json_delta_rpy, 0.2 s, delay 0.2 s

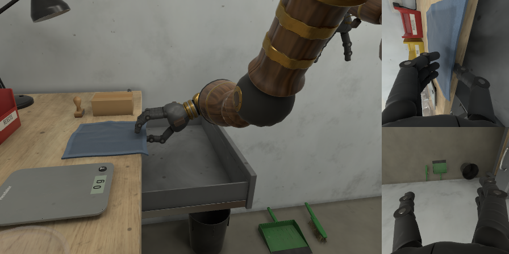R 698 -237 455, 0 0 -100, 0 100 0, 126, tips 0 -75 145, 23 74 147, 0 74 147, -23 74 147. L 579 440 253, 0 91 -41, 0 -41 -91, 25, tips 0 22 145, 23 -20 147, 0 -20 147, -23 -22 146. Camera -113 424 585, 89 -17 -42, -18 -98 2

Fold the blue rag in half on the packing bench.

{"left": {"position": {"x": 0.3, "y": -0.4, "z": 3.4}, "grip": 0.07, "thumb": {"thumb_x": 0.0, "thumb_y": -2.7, "thumb_z": 0.0}, "index": {"index_x": 0.0, "index_y": 3.5, "index_z": 0.1}, "middle": {"middle_x": 0.0, "middle_y": 3.5, "middle_z": 0.1}, "ring": {"ring_x": 0.0, "ring_y": 2.3, "ring_z": 0.0}}}
